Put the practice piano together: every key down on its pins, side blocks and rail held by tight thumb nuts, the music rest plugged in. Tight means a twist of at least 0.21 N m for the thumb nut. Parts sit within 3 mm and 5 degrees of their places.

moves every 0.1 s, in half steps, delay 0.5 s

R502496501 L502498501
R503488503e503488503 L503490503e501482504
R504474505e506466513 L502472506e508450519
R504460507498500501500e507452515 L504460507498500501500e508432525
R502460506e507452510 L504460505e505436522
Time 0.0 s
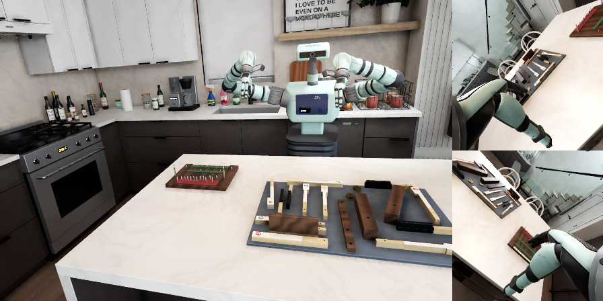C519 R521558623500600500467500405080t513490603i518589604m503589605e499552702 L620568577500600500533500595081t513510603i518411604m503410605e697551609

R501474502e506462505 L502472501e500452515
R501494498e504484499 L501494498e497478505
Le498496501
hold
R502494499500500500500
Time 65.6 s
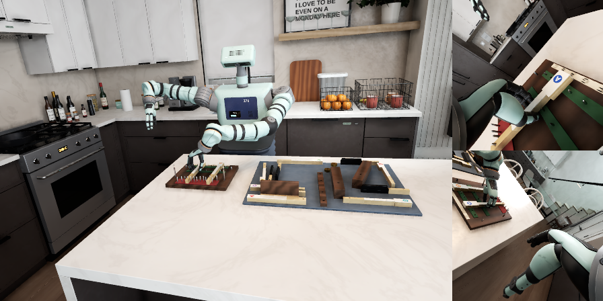C519 R398585608500600500498500400080t513490603i520589604m505590605e390549704 L455628557497600500596503471017t512475605i520446605m506446606e541589582

L502454501
L503438503
L505430503
L502432501
L502444501501500502500t500499499
L502466501
hold
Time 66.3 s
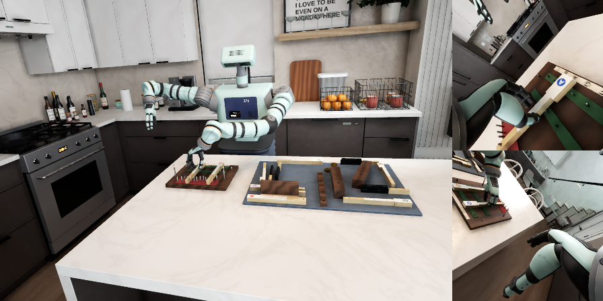C519 R398585608500600500498500400080t513490603i520589604m505590605e390549704 L454622557497600500596503471019t512476605i520446605m506445606e542586581

hold
Lm500501499
hold
B499505500
B497514500
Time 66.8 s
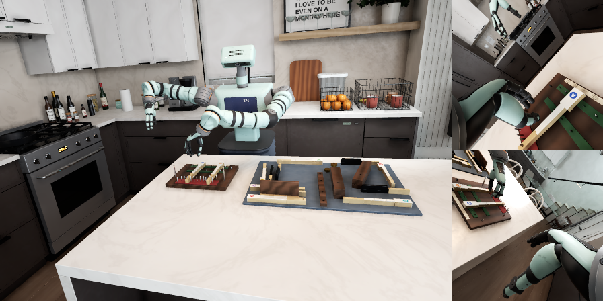C519 R398585608500600500498500400080t513490603i520589604m505590605e390549704 L454608557497600500596503471018t512476604i520446605m506445606e541580579

B494524500
L515494502 B492534500
B490543500
B488550500
B486556500
B486561500
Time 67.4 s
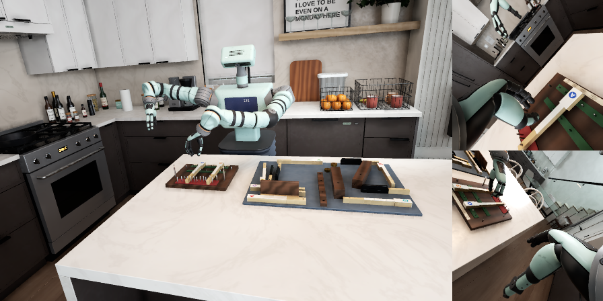C519 R400585608500600500497500400080t513490603i520589604m505590605e396549704 L457609557497600500596503471017t512475604i520446605m506446605e548580579

B485564500
B485565500
B485564500
B485562500
B486559500
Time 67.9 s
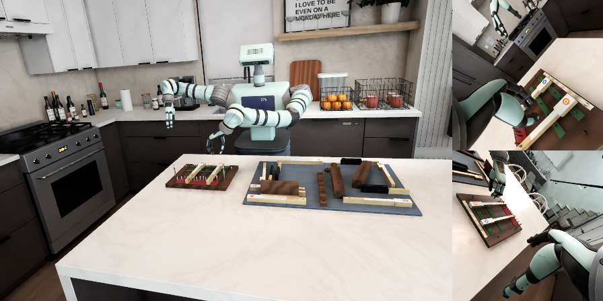C519 R429585606500600500498500400080t513490603i520589604m505590605e425549702 L486609555497600500596503471017t512475604i520446605m506446605e577580578

B488553500
B489546500
B491538500
B493529500
B495519500
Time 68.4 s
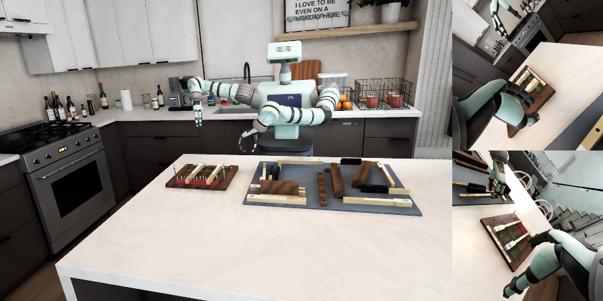C519 R465585605500600500498500400080t513490603i520589604m505590605e460549701 L522609554496600500596503471017t512475604i520446605m506446605e611580576

B498508500
hold
hold
hold
hold
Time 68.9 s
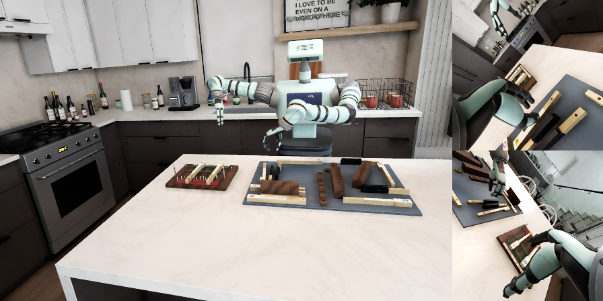C519 R488584603499600500497500400080t513490603i520589604m505590605e480549700 L544608552496600500596504471017t512475604i520446605m506446605e631580575

hold
hold
hold
hold
hold
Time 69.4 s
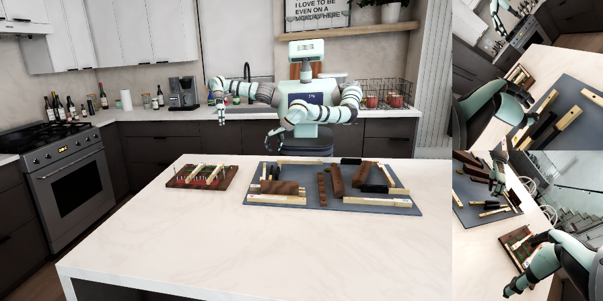C519 R487585604500600500497500400080t513490603i520589604m505590605e480549700 L543609553497600500596503471017t512475604i520446605m506446605e631580575

L520492498t500501500
L541488492m500499500
L563490486
L581494483
L592496480501498498500
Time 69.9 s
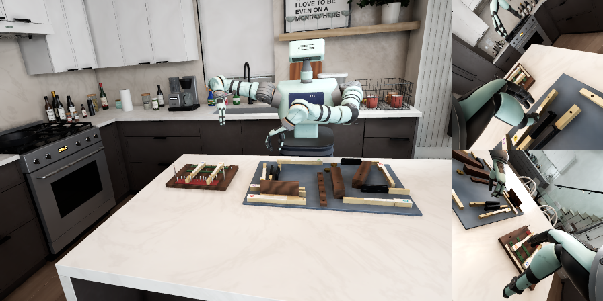C519 R487585604500600500497500400080t513490603i520589604m505590605e480549700 L544609553497600500596503471017t512475604i520446605m506446605e631580575

L600498478
L604498477
L606498476
L606498476501500498500
L603496475501498498500
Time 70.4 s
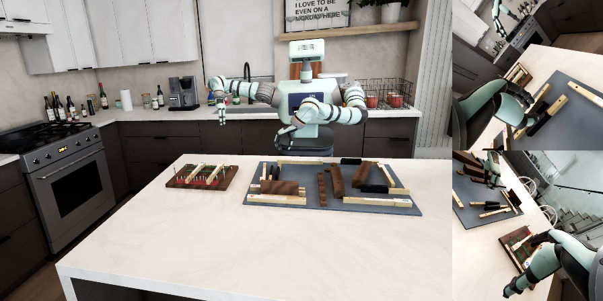C519 R488585603500600500498500400080t513490603i520589604m505590605e480549700 L559607549496600499596503471018t512476604i520446605m506445605e647583570

L603496475
L605498474
L606498476
L606498476501498498500
L603498475
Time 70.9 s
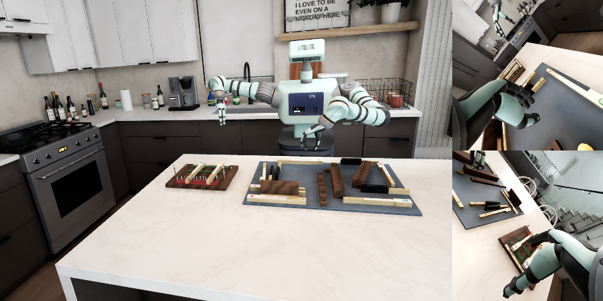C519 R488585604500600500498500400080t513490603i520589604m505590605e480549700 L586607542498600499596502473018t512476604i520446605m506445605e670585570

L603498475
L603502475
L602510477499500498500
L599520476499498498500
L595530477
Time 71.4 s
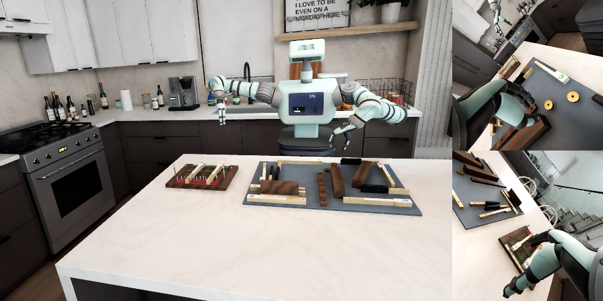C519 R488585604500600500498500400080t513490603i520589604m505590605e480549700 L614607535498600500597502474018t512476604i520446605m506445605e689584574

L578540482
L561548487499500496500
L538544493
L516534498
L506520500
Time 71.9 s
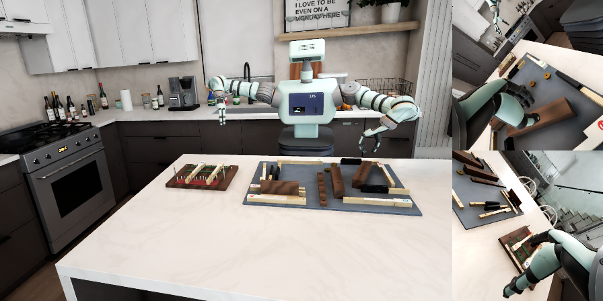C519 R488585604500600500497500400080t513490603i520589604m505590605e480549700 L642611528498600500597501475018t512476604i520446605m506445605e701584580

hold
hold
hold
hold
hold
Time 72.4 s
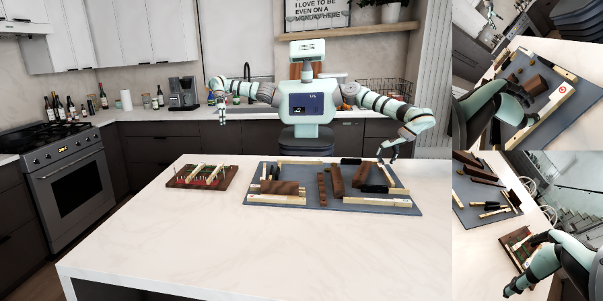C519 R488585603500600500497500400080t513490603i520589604m505590605e480549700 L653623525500600500597500475018t512476604i520446605m506445605e703588582

hold
L499496502
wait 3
L497508497
L493520491502500499500
L493526491
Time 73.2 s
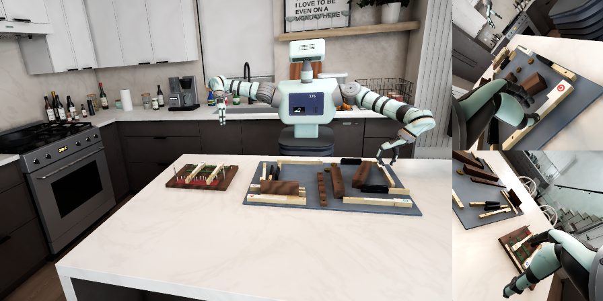C519 R488585603500600500497500400080t513490603i520589604m505590605e480549700 L653623525500600500597500475018t512476604i520446605m506445605e703588582

L496526495500502500500
L498524501
L501520502
L501510504
hold
hold
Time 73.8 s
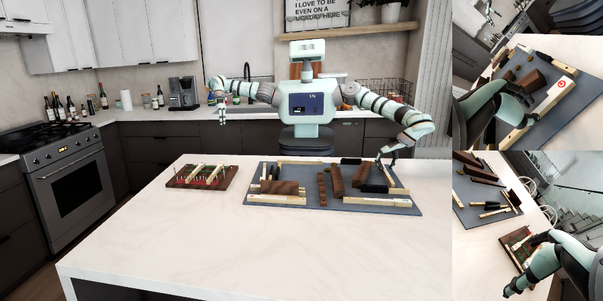C519 R488585603500600500497500400080t513490603i520589604m505590605e480549700 L652628523500600501597500475018t512476604i520446605m506445605e700591581

hold
Lt500496500i500504500m500504500
hold
Li500504500m500504500
Lt500497500i500505500m500504500
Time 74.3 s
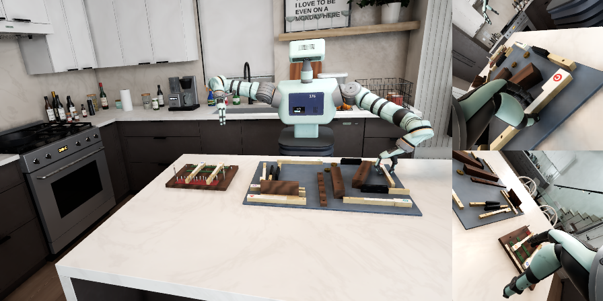C519 R488585603500600500497500400080t513490603i520589604m505590605e480549700 L652632523500600500597500474018t512476604i520446605m506445605e699592581

Lt500497500m500504500
Lt500501500i499500500m500505500
Lt501498499i499501499m500500499
L502498501t501493498i499503499m500501499
Lt501488496i499505498m499503498
Lt501489497
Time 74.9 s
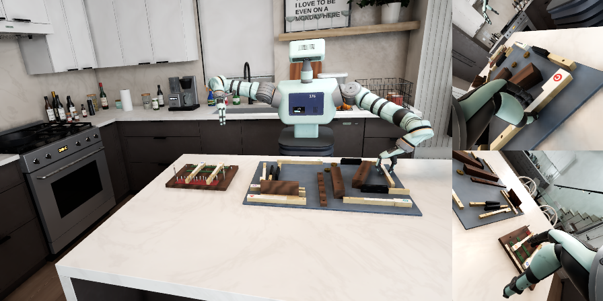C519 R488585603500600500497500400080t513490603i520589604m505590605e480549700 L652632523500600500597500474010t512473604i520451606m506451605e699592581

Li499505498
L501492502m500504498
L501482502
L501468502
L501458502
L501448502
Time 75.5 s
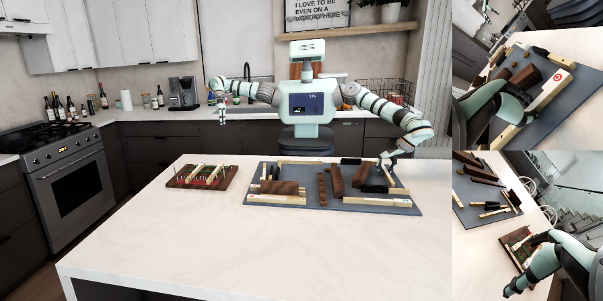C519 R488585603500600500497500400080t513490603i520589604m505590605e480549700 L652632523500600500597500474008t513472604i519451605m505451605e699592581

L501440502
L501438502
L501442504
L501448504
L501458502
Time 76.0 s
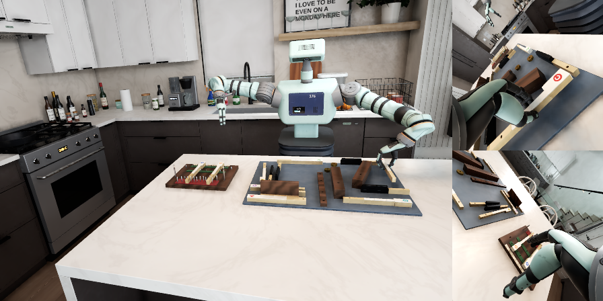C519 R488585603500600500497500400080t513490603i520589604m505590605e480549700 L652623523500600500597500474008t513472604i519451605m505451605e700588580

L502472501
hold
L501494502
hold
L501498502
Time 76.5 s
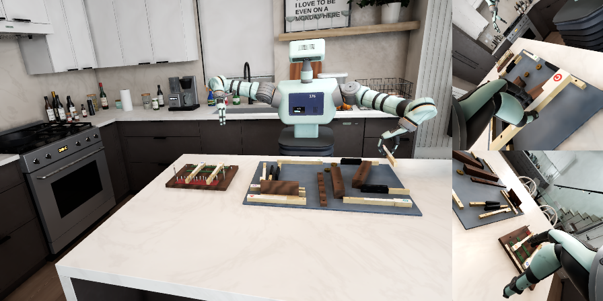C519 R488585603500600500497500400080t513490603i520589604m505590605e480549700 L652609523500600500597500474008t513472604i519451605m505451605e701580579

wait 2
B501497500
B505488500
B510475500
B514463500
B517454499
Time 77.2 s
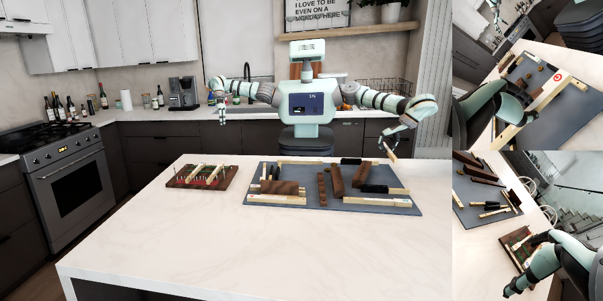C519 R488585603500600500497500400080t513490603i520589604m505590605e480549700 L652608523500600500597500474008t513472604i519451605m505451605e701580579

B520447499
B522444499
B522445500
Lt500491497 B520448500
B517455499
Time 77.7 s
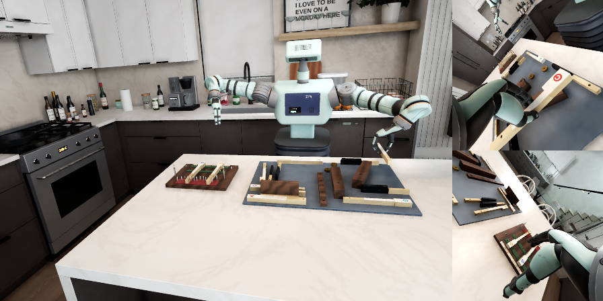C519 R475584602499600500497500400080t513490603i520589604m505590605e464549698 L639608521500600501597500474008t513472604i519451605m505451605e684580577

B513465499
B509476500
hold
hold
hold
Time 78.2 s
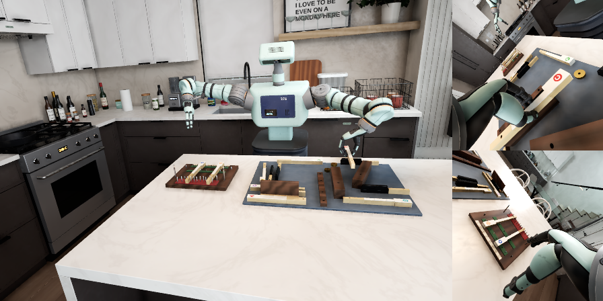C519 R442585600500600500497500400080t513490603i520589604m505590605e433549696 L606608519501600500597500474008t512472604i519451605m505451605e654580575

hold
hold
L492496502500500500500
hold
hold
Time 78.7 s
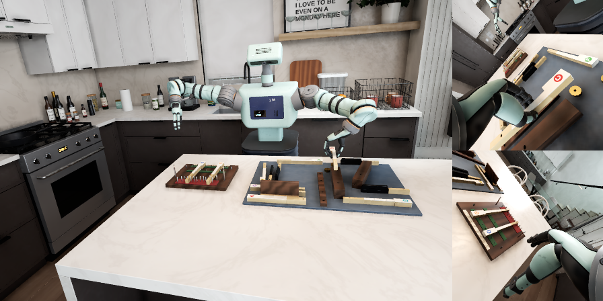C519 R434584599500600500497500400080t513490603i520589604m505590605e427549696 L598608518500600500597500474008t512472604i519451605m505451605e647580574

hold
hold
L487492506
L467486509
L450488514
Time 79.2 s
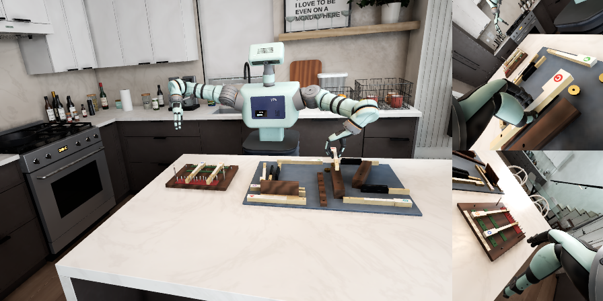C519 R434585599500600500497500400080t513490603i520589604m505590605e427549696 L598608518500600501597500474008t512472604i519451605m505451605e647580574

L435494521
L422496525
L410496526
L404496528
L402496528
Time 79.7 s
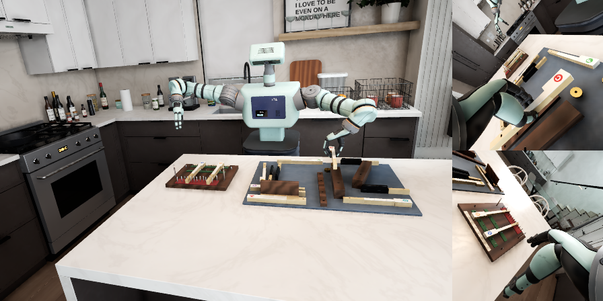C519 R434585599500600500497500400080t513490603i520589604m505590605e427549695 L594606519500600500597500474008t512472604i519451605m505451605e646580573

L400498529
L400496529
L402496528
L402498528
L402496528
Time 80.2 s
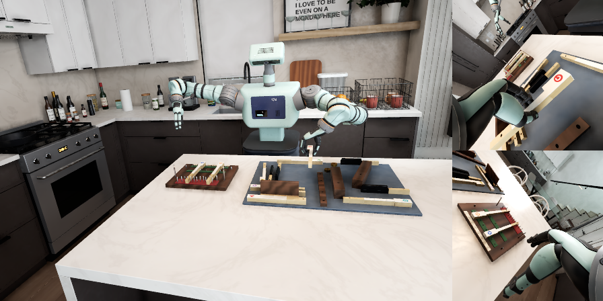C519 R434585599500600500497500400080t513490603i520589604m505590605e427549695 L570606526500600501597500474008t512472604i519451605m505451605e636582569

L402496528
L404498528
L403498526499500504500
L402496528
L402496528
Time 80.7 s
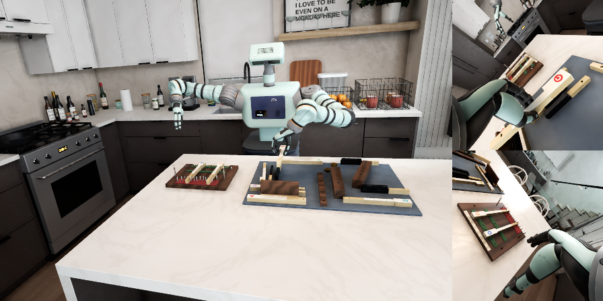C519 R434585599500600500497500400080t513490603i520589604m505590605e427549696 L542606533501600501597500474008t512471604i519451605m505451605e618583565

L404500528
L406506527
L410516526
L417526524
L437536518
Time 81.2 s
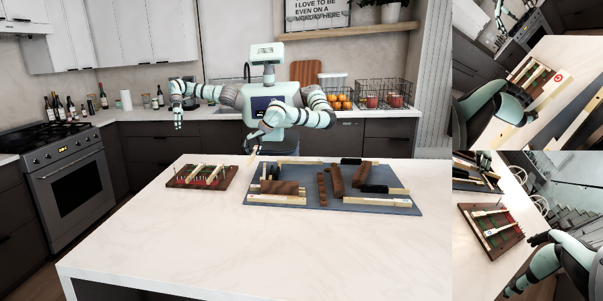C519 R434585599500600500497500400080t513490603i520589604m505590605e427549696 L514606540499600501596501474008t512471604i519451605m505451605e596581565

L456540513
L477536507
L493530504t502492497i500506498
L501516502
L502502501
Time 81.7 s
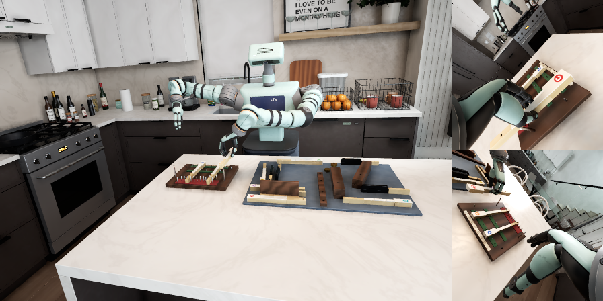C519 R434585599500600500497500400080t513490603i520589604m505590605e427549695 L489611547499600501596501473008t512471604i519451605m505451605e574579572

hold
hold
hold
hold
hold
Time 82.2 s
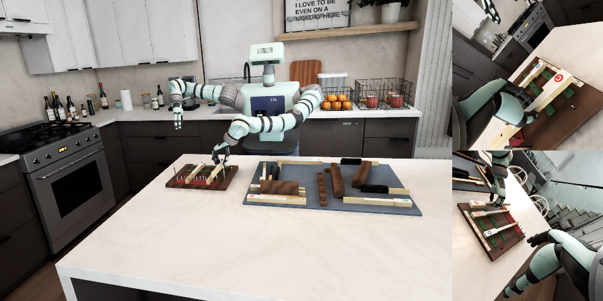C519 R434585599500600500497500400080t513490603i520589604m505590605e427549695 L484620548499600501596501474008t512472604i520452605m505451605e569581575

L507496502
hold
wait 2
L505498503501496502500
L507502502501494504500
L507504502502494506500
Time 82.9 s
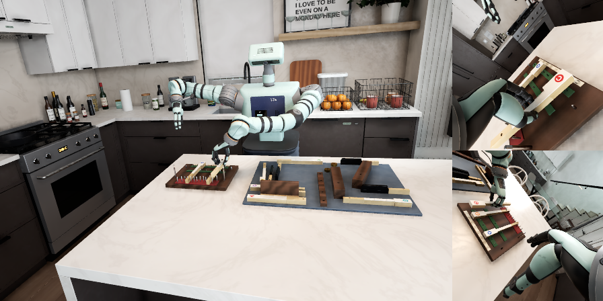C519 R434585599500600500497500400080t513490603i520589604m505590605e427549695 L484619548499600500597501474008t513472603i521452605m505451605e570582575

L506502500502494506500
L506500500
hold
hold
hold
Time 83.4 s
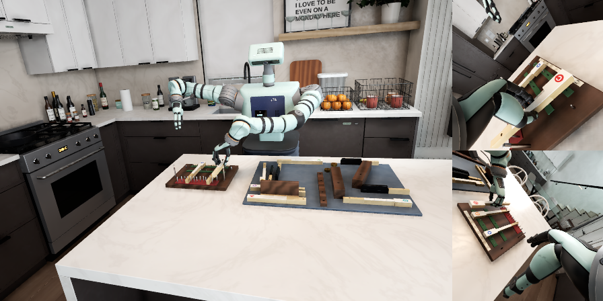C519 R434585599500600500497500400080t513490603i520589604m505590605e427549695 L485620548497600501597503477008t513472603i521452605m505451605e573584574

hold
L501496502498500501500
L501496502498500499500
L501500502
L503504503
L505506503
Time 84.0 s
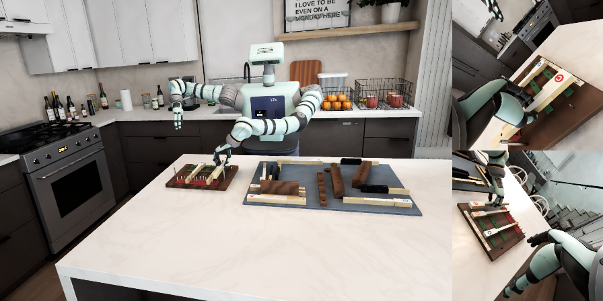C519 R434585599500600500497500400080t513490603i520589604m505590605e427549696 L485621548495600502598505479008t513472603i521452605m505451605e574585574

L504504501
L502500501
hold
hold
hold
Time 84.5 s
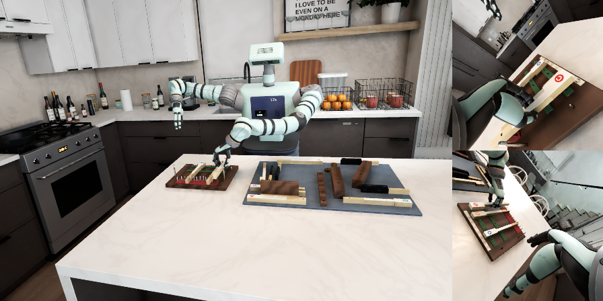C519 R434585599500600500497500400080t513490603i520589604m505590605e427549695 L485622548496600501598504479008t513472603i521452605m505451605e573585574

hold
L504488501
L503480503
L503482503
hold
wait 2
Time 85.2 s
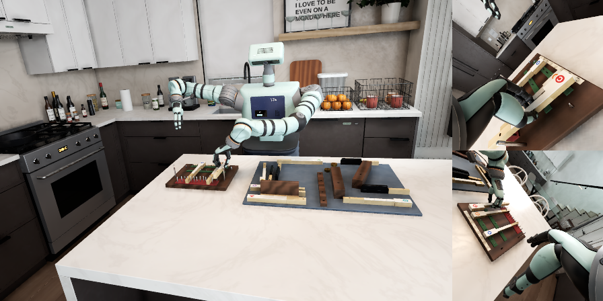C519 R434585599500600500497500400080t513490603i520589604m505590605e427549695 L485622548496600500598504479008t513472603i521452605m505451605e573585574

L501498504499498496500
L499500504498498494500
L497500505498500492500
L499498502498500492500t502491498i498506498
hold
L503496503499500498500
